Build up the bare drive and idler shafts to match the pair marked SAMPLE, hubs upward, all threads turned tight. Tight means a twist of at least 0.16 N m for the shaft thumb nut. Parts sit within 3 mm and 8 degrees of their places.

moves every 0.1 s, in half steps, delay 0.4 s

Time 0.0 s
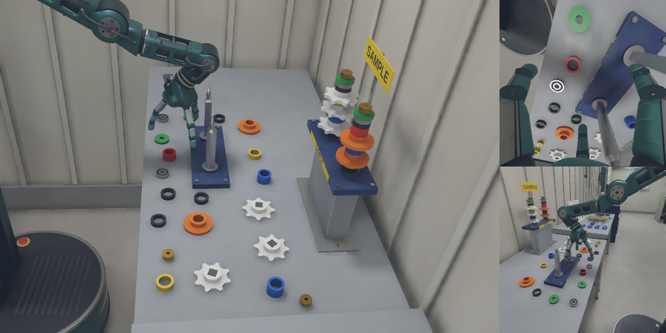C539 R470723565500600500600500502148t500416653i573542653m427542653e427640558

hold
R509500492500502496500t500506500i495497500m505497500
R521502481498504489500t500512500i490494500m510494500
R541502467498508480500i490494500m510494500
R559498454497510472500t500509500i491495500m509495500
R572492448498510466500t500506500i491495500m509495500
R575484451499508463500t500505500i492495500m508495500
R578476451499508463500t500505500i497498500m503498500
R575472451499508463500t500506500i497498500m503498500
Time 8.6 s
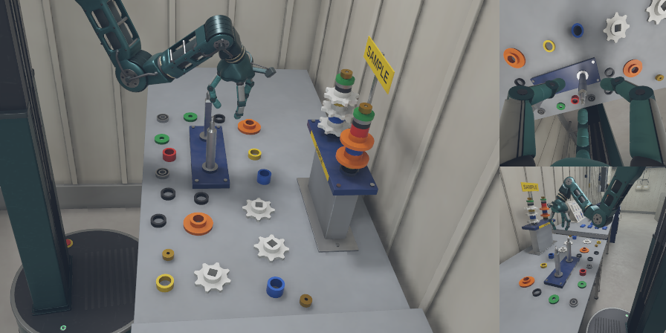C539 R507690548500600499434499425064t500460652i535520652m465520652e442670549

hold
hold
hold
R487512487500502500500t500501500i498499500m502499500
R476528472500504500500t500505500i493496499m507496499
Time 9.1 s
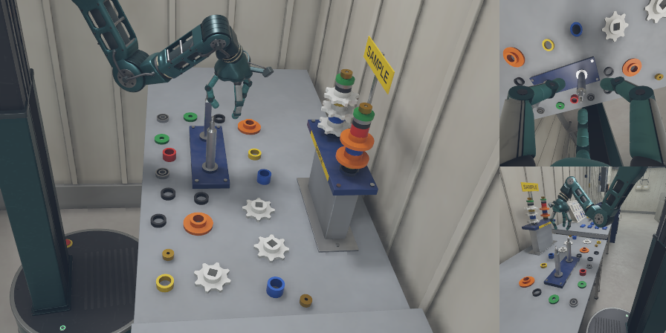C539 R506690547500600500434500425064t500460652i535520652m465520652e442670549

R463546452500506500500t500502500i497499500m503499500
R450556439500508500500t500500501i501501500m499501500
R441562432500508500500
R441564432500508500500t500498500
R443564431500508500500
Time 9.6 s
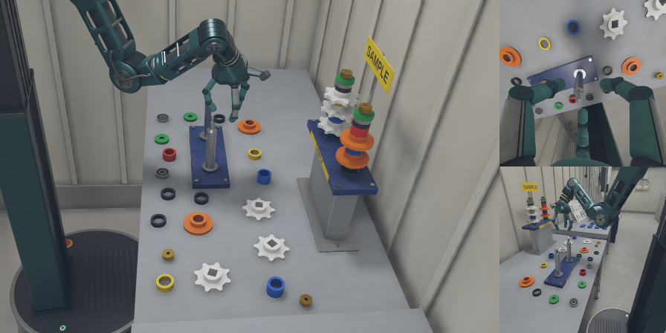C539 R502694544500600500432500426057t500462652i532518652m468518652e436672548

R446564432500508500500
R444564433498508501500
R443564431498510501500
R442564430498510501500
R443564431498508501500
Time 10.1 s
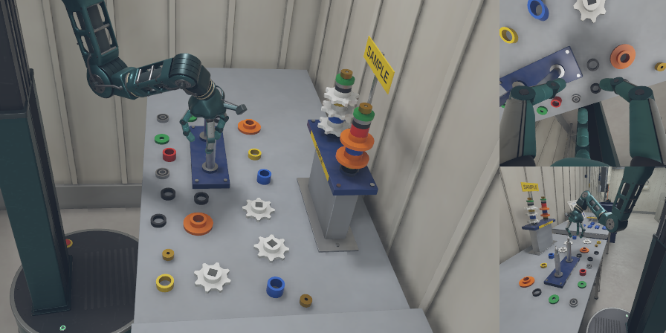C539 R487710526501600501427501432062t500461652i534520652m466520652e422676548

R444564433498508501500
R449560437498508501500
R460546452498506501500
R472530468498504501500
R486514485
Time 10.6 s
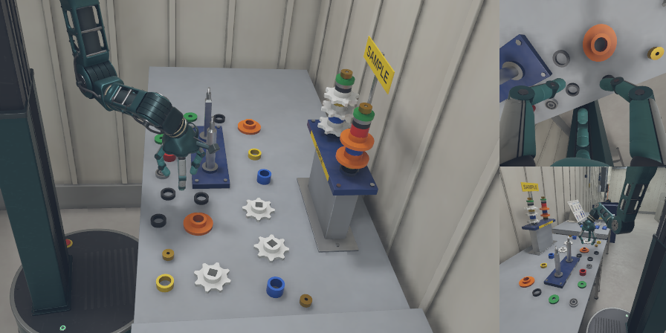C539 R472727508500600501422501438062t500460652i534520652m466520652e416676547

R497504495
hold
hold
R503514501t500502500i498499500m502499500
R503530501t500506499i492495499m508495499
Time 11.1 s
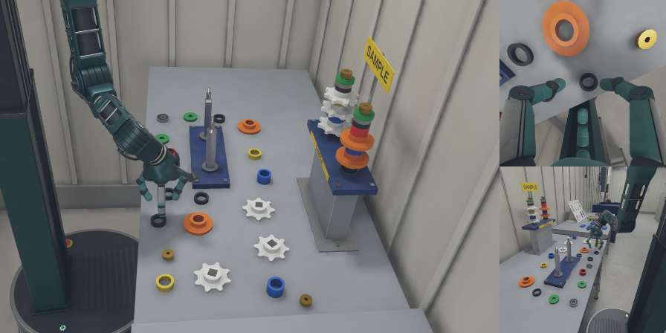C539 R464736498500600500419500441062t500460652i534520652m466520652e416676544

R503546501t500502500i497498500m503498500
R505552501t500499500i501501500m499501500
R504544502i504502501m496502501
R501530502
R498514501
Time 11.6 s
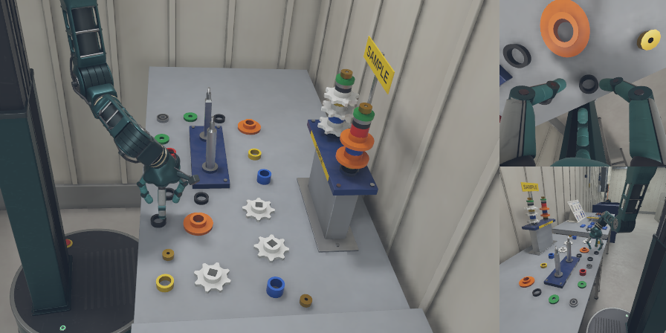C539 R465741498500600500419500441054t500464652i530518652m470517652e416676543

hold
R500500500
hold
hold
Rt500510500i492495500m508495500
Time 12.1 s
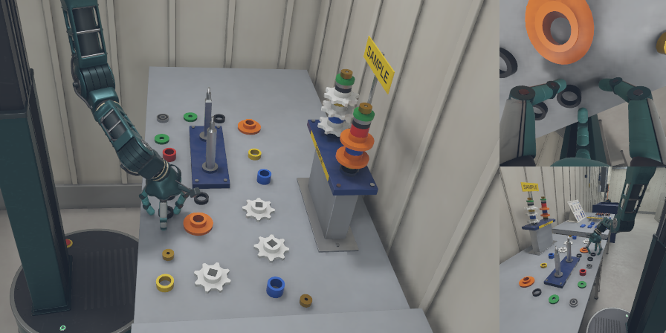C539 R465749499500600500419500441060t500462652i533519653m467519653e417676542

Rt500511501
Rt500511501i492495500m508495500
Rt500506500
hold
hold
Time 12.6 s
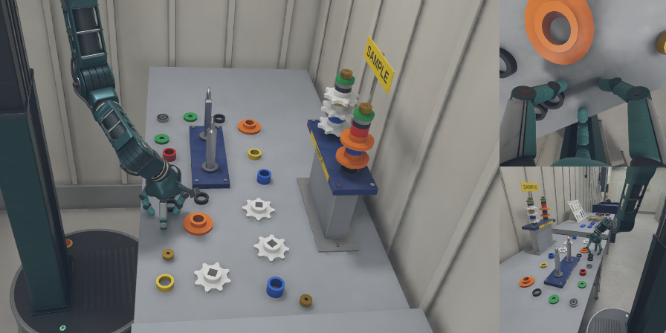C539 R466749499500600500419500441048t500469652i528516653m472516653e417676542

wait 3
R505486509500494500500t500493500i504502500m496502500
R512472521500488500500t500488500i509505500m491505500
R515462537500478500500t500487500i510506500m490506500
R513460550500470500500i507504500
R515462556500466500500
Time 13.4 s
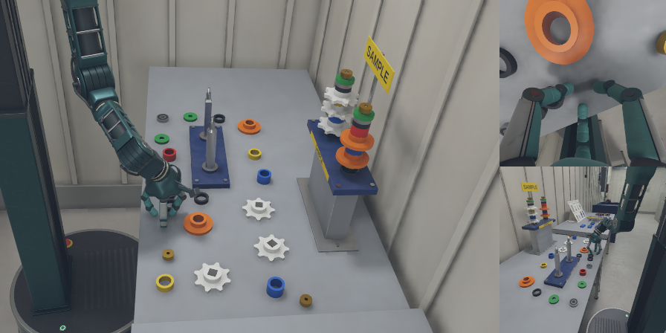C539 R466748499500600500420500440039t500473652i524514653m476514653e417676543

R512468556503468501500
R509476543503476501500
R506484526500484500500
R503494512500492500500
R500498504
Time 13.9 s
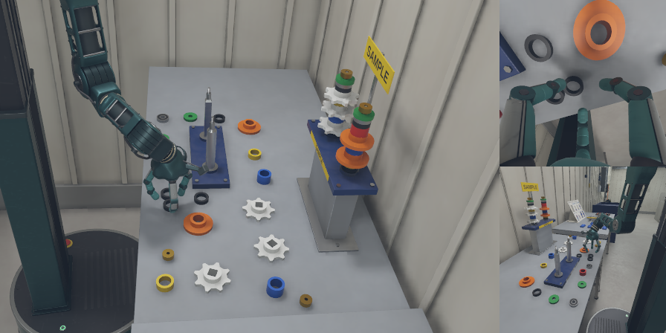C539 R469739510500600499436499423062t500461652i534519653m466520653e416677548

hold
hold
R500516500t500501500i499499500m501499500
R502532499i499500500
R502546499
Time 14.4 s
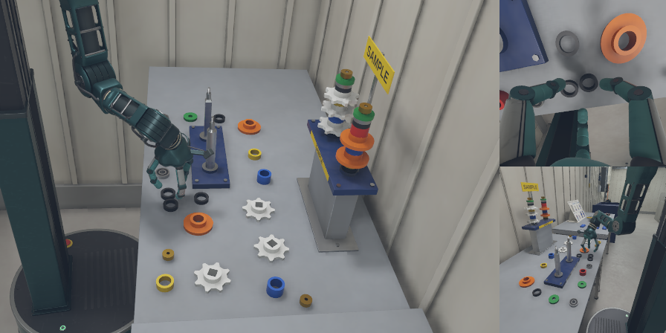C539 R470736515500600500444500417062t500461652i534519653m466520653e416677549

R503554501
R501546502
R500530500500500500500
R499514498
hold
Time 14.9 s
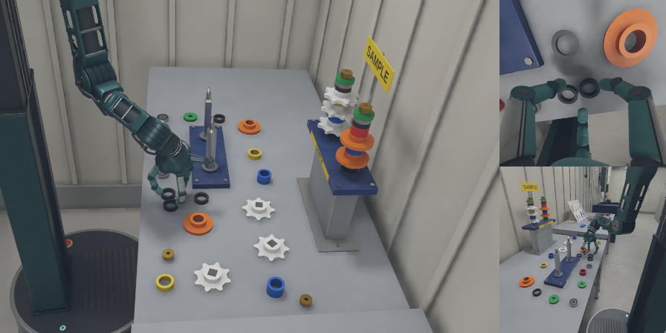C539 R471745515500600500444500417061t500461652i533519653m467519653e417677548

R500500500
hold
Rt500510500i492495500m508495500
Rt500512500
Rt500511500i492495500m508495500
Ri494497500m506497500
Ri492495499m509495499
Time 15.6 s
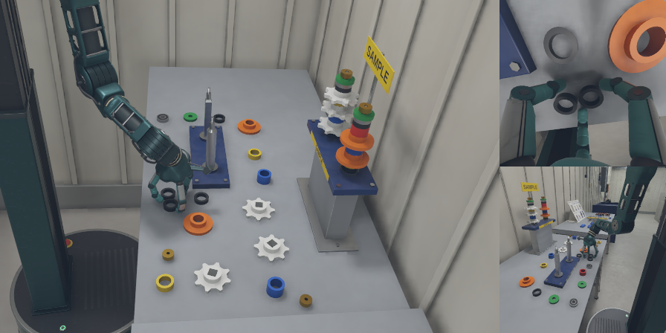C539 R471749515500600500444500417060t500462652i533519653m467519653e417676548

Ri489494497m511494497
Ri488493496m512493496
Ri487493495m513493495
hold
hold
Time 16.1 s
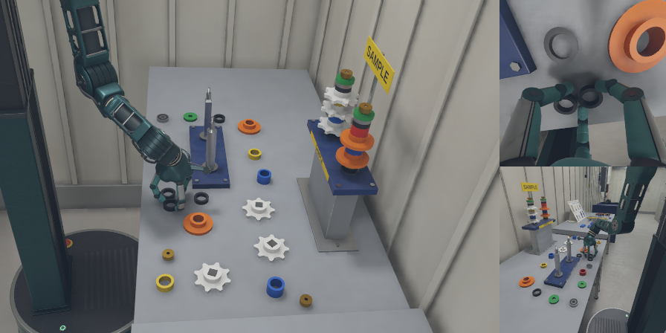C539 R471749515500600500444500417042t500474652i527515654m473516654e417676548

R500484500
R504462502
R512434512502504499500
R519414521500508500500
R531404533500512500500
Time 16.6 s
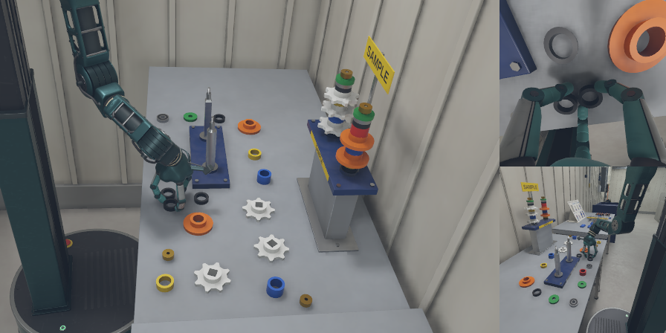C539 R471749515500600500444500417041t500474653i526515654m474515654e417677548

R541404541501514502500
R546406547501516502500
R547408549502516499500
R547410549502518499500
R546408550500518500500
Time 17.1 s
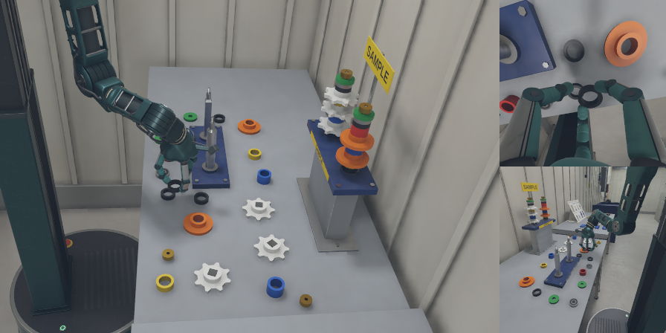C539 R476729520500600500439500421041t500474653i526515654m474515654e416677550

R543412556500516500500
R539418565502516499500
R535440575503516501500
R531464579503514501500
R524490567500510500500
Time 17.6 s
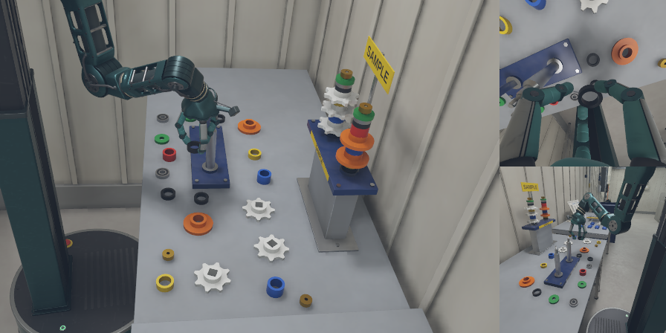C539 R489702535500600500426500432041t500474653i526515654m474515654e424676550

R516508546500506500500
R506512522
R501504506502502499500
hold
hold
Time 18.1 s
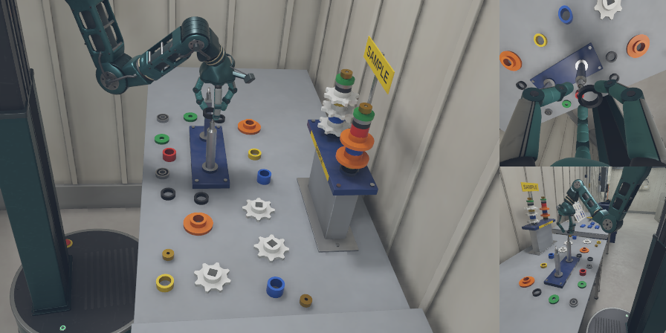C539 R496694551499600500420499440041t500474653i526515654m474515654e430675554

R503512498
R506524499
R503538498
R500544500499500498500
R497548499
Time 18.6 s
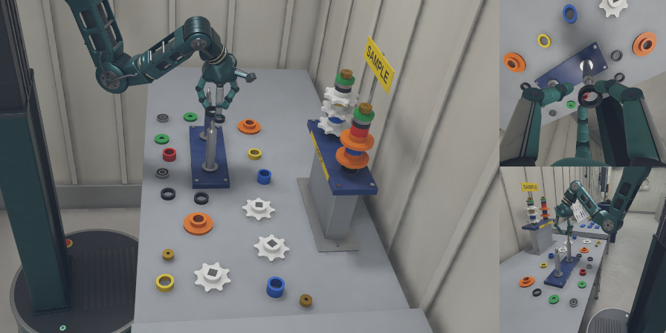C539 R497696553500600501419500441041t500474653i526515654m474515654e429675554

R500548500498500501500
R501550502496500505500
R504550502492500510500
R503544501488500514500
R505534501484500521500
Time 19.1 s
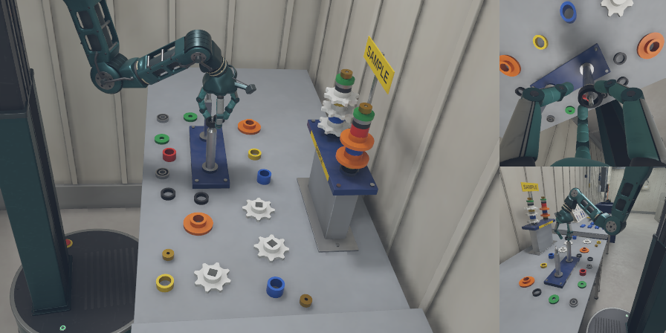C539 R497706553500600500419500441041t500474653i526515654m474515654e424676555

R505528501482500525500
R505528501482500525500
R504530502483500522500
R504536502483498522500
R503554501489498516500
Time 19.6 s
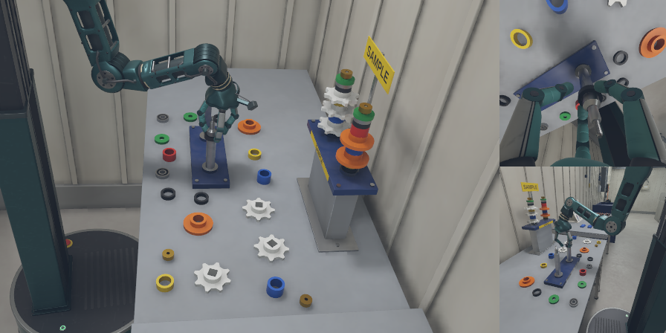C539 R497717553486599490420483442041t500474653i526515653m473515654e429675557

R503572501493500509500
R500574500496500505500
R500566500496500505500
R500550500496500505500
R500532500
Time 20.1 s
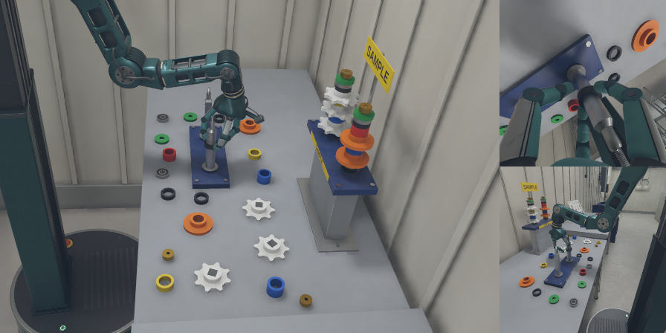C539 R497728553468592477426461446041t500474653i525515653m473516654e437672558

R500514500
hold
hold
R500502500i499499500m510494497
Ri499500500m503498499
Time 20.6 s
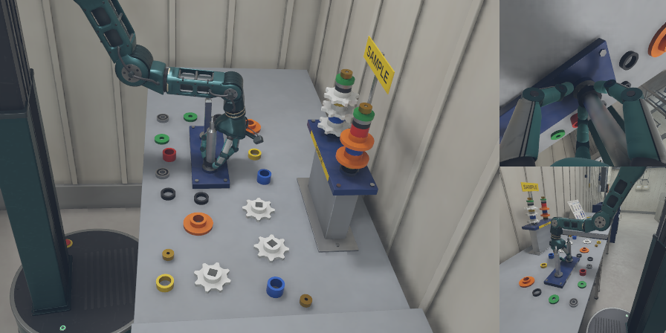C539 R497742553464590474427456447041t500474653i525515653m473516654e440671559

Rt500499500i500500499m499500500
R502496499t500498500i500500499m498501500
R501478497501500497500t500497500i501500499m498501500
R499454498504500495500t500496500i502501500m498501500
R498426501504500495500t500493500i504502500m496502499
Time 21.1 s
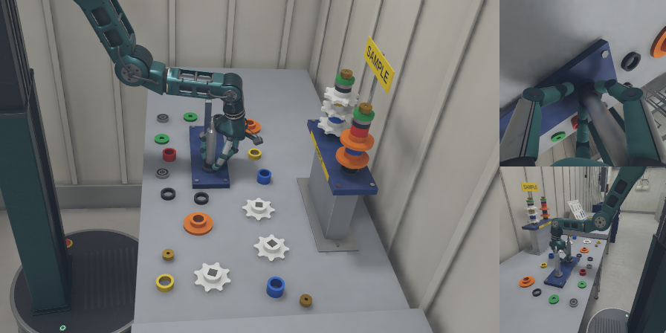C539 R497742553465590474427456447043t500475652i527516654m473516654e440671559

R498410501504500495500t500489500i508505500m493504499
R500420500509500488500t500489500
R499442498516500479500
R496458498520500474500
R495462496521500473500
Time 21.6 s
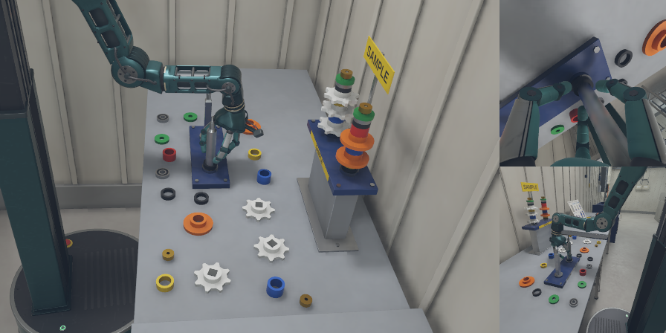C539 R497728553469592477425461446054t500466652i531518653m468519653e437672558

R495462496523500472500
R496458498520500474500
R497442499513500483500m501500500
R501428502507500491500
R515438510
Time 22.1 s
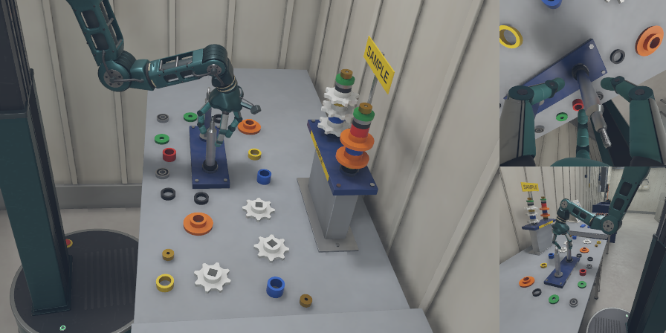C539 R497717553488599491420486442066t500459652i536521653m464521653e426676556

R528468520
R546508535
R560540546
R568560553
R568568553
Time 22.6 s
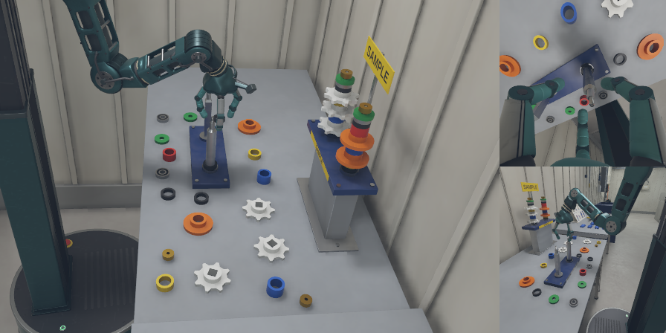C539 R500701555500600500419500441066t500459652i536521653m464521653e429675555

R568570553
R567570551
R567568551
R563564547
R547550537
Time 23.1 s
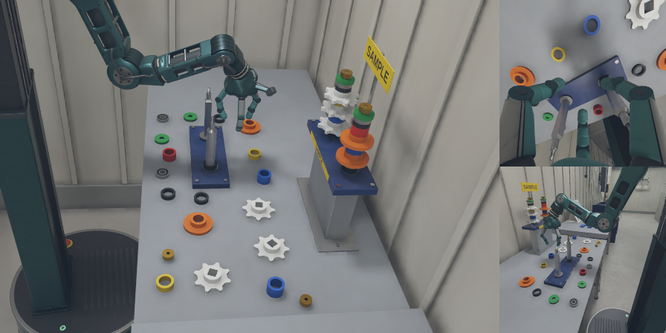C539 R517716568498600500419499441066t500459652i536521653m464521653e439671559

R531536526
R516518511
hold
R499500498501500497500
hold
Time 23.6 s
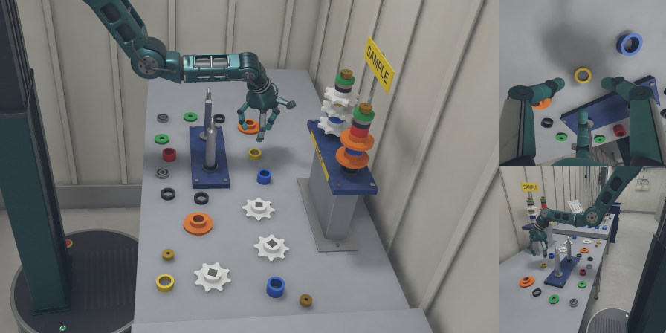C539 R531730578499600500419499441066t500459652i536521653m464521653e452665563

hold
R501502502
R501510502e500508500
R500520500e500522500
R500526500e500530500
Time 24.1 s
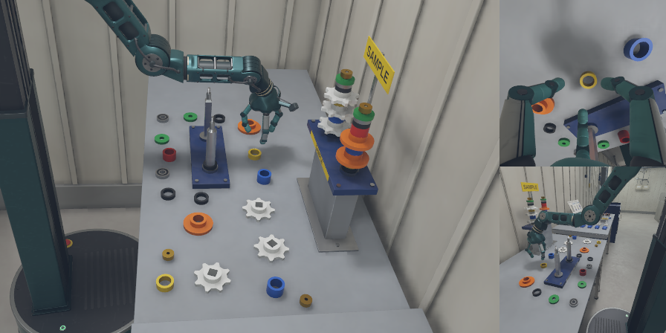C539 R532731579500600500419500441066t500459652i536521653m464521653e452665563

R500522500e500524500
hold
hold
hold
hold
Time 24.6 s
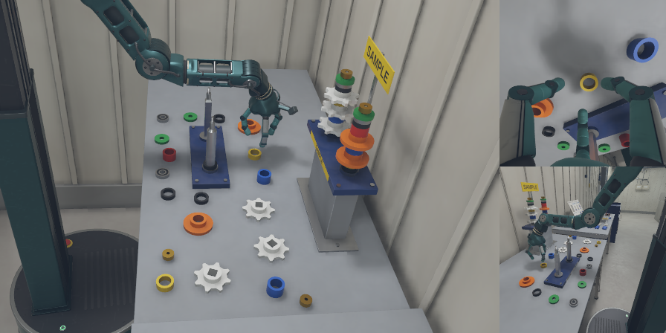C539 R532736579500600500419500441066t500459652i536521653m464521653e452669563

hold
R499514498t500501500i498499499m502499499
R499530498t500506499i492495498m508495498
R500546500t500502500i498499500m502499500
R500554500t500506499i493496499m507496499
R500546500t500499501i502501501m498501501
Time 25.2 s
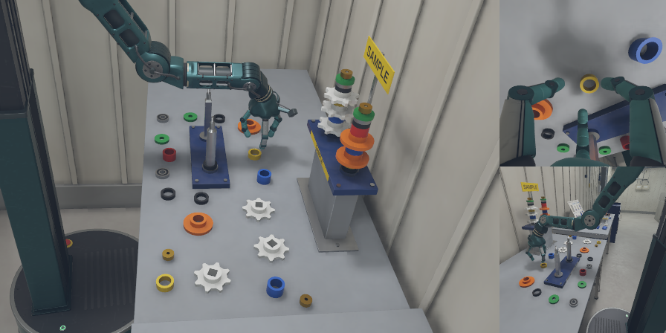C539 R532736579500600500419500441066t500459652i536521653m464521653e452669563

R500530500500500500500
R500514500
Rt500499500m498501500
hold
hold
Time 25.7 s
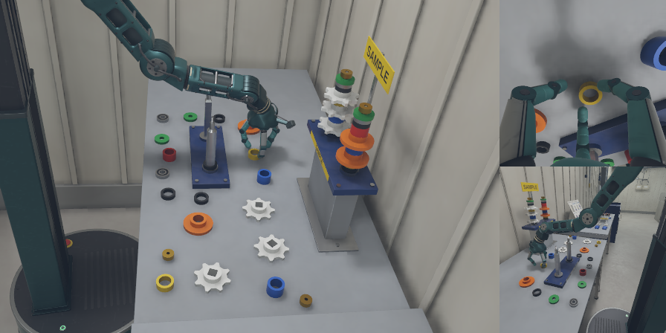C539 R532748579500600500419500441055t500463652i530518652m470518652e456667563

Rt500510500i492495500m508495500
Rt500513500
Ri492495500m508495500
Rm505497500
Ri493496499m508496499
Ri490494498m510494498
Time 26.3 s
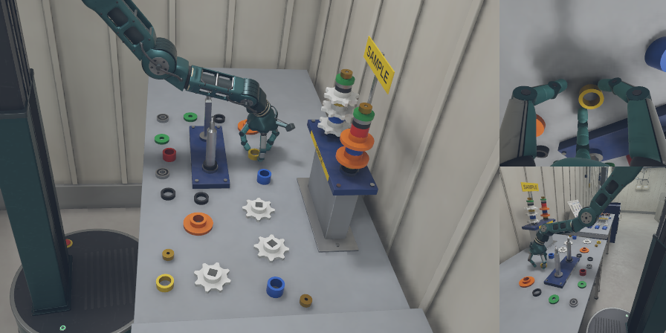C539 R531749579500600500419500441045t500471653i527516653m472516653e456667563

Ri489493497m511494497
Ri487493495m513493495
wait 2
R500484500
R497464499
R490436492500502500500
R476416484500506500500
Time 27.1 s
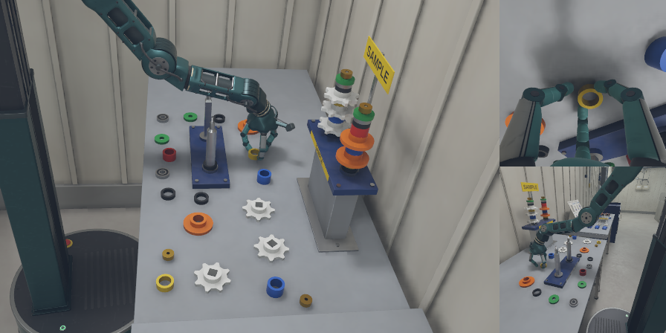C539 R531748579499600500419500441041t500474653i526515653m474515654e456667563

R466404474500510500500
R456404468501510502500
R451406464501512502500
R450408462499512503500
R450408462499512503500
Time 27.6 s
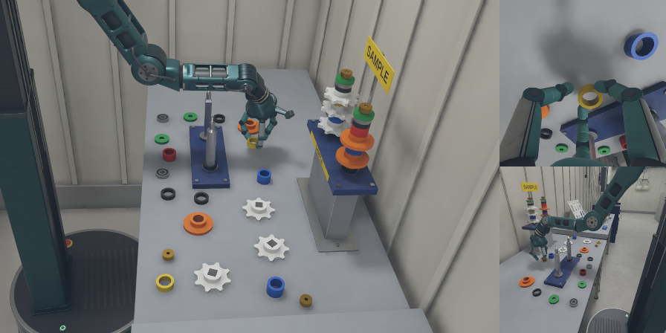C539 R527731576500600500417500444041t500475653i526515653m474515654e446673562

R449408461499512503500
R445410458499514503500
R444416456499514503500
R442438453499512503500
R444462452499510503500
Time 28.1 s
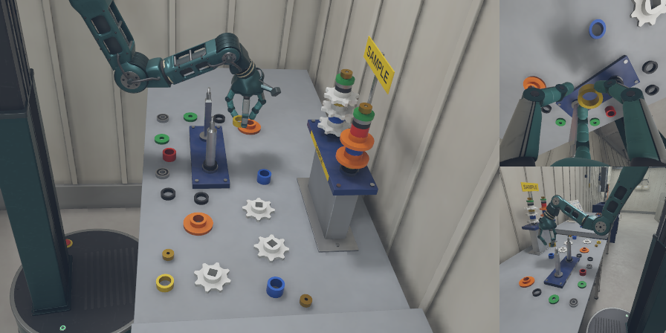C539 R513704565501600500411501454041t500475653i526515653m474515654e438677559

R452490459499508503500
R466508469499506503500
R483512482
hold
hold
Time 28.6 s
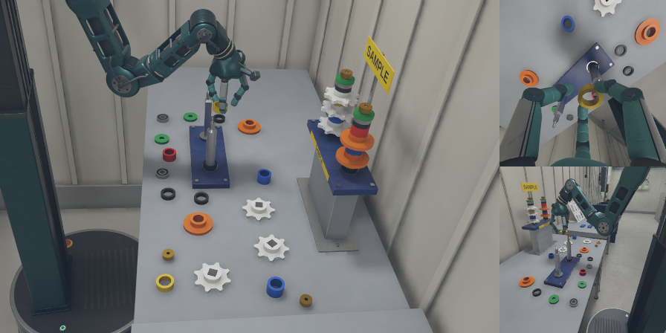C539 R500693554500600500407500463041t500475653i526515653m474515654e433678555

hold
R503512501
R502524499499500498500
R500536500
R500544500
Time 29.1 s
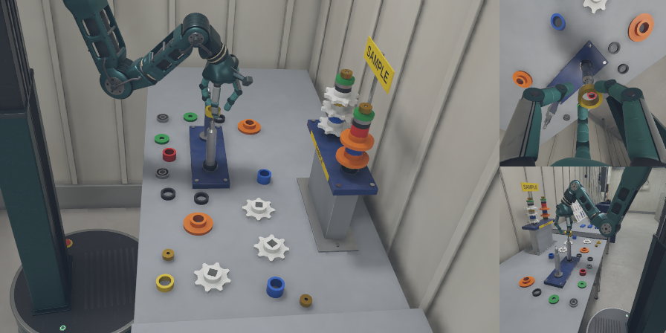C539 R497695552499600500407499464041t500475653i526515653m474515654e431679555

R500546500
R500548500
R500550500498500504500
R500552500496500509500
R503544501493500516500
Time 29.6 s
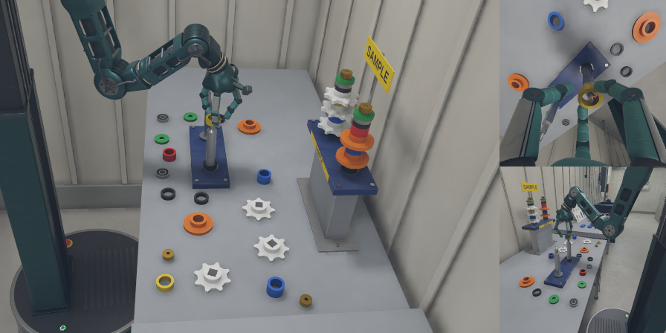C539 R498704552500600500407500464041t500475653i526515653m474515654e426681556

R505536501491500524500
R505530501490500527500
R505528501490500527500
R504528502489500525500
R503532501489500525500
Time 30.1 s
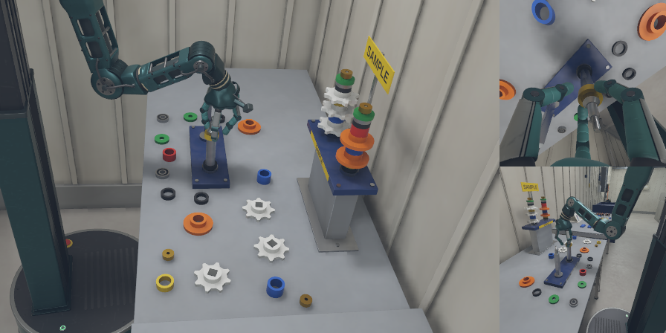C539 R498717552485599494408484464041t500475653i526515653m474515654e427680556

R503548501492500521500
R503562501495500515500
R501566502495500508500
R500562500
R500548500498500501500
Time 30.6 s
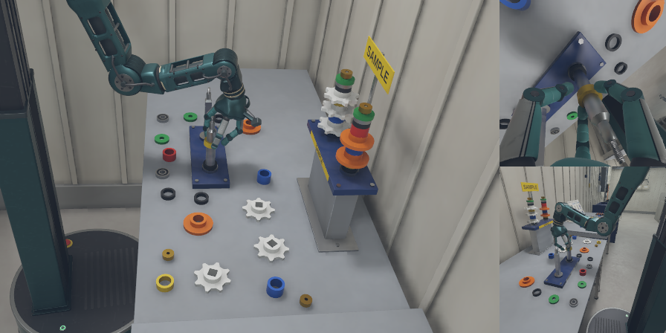C539 R498725552465593487413463466041t500475653i526515653m474515653e438677557

R500532500499500503500
R500514500499500503500
hold
R500500500
hold
